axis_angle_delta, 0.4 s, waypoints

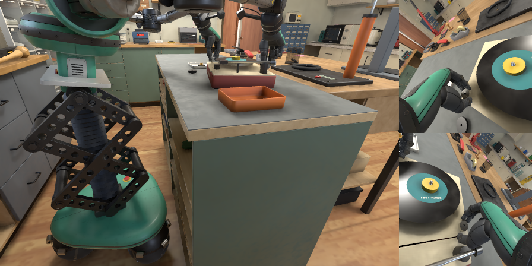R 618 -276 930, -1 1 -100, 85 53 0, 36, tips 15 21 124, 24 72 126, 6 72 125, -9 39 64, -22 39 59. L 537 -27 936, -1 1 -100, -92 -40 0, 16, tips 14 -30 124, 23 -59 125, 5 -63 125, -10 -43 55, -22 -42 50. Base. Camera 18 -861 1057, 42 78 -47, 88 -47 1

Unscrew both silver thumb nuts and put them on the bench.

right position: 0.0 -0.1 -0.2; rotation: 0.07 -0.01 1.00 0.5; gripper: 2.9; thumb: 0.0 0.5 0.0; index: 0.0 -0.6 0.0; middle: 0.0 -0.5 0.0; ring: 0.0 0.1 0.1; little: 0.1 0.0 -0.1
left position: 0.0 0.0 0.0; gripper: 0.1; thumb: 0.3 -2.4 -0.9; index: -0.2 1.3 -0.5; middle: 0.0 1.5 -0.6; ring: 0.0 0.0 0.0; little: 0.0 0.0 0.0
base: 0.0 0.0 0.0
